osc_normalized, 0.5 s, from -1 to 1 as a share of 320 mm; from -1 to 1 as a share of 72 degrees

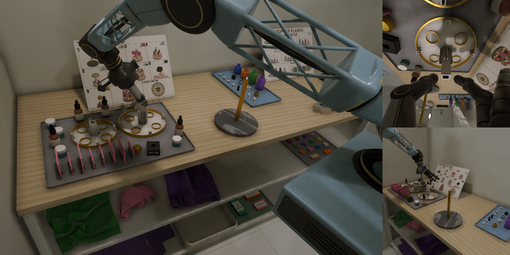R 847 165 133, -6 -52 -85, 99 -17 3, 36, tips 0 -31 176, 30 121 160, 0 28 178, -30 121 160. Camera 40 601 684, 60 -53 -60, -60 -79 10

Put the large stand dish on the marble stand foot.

[-0.002, 0.001, -0.044, 0.004, 0.001, 0.001, 0.53, 0.000, 0.000, 0.000, 0.000, 0.000, 0.000, 0.000, 0.000, 0.000, 0.000, 0.000, 0.000]
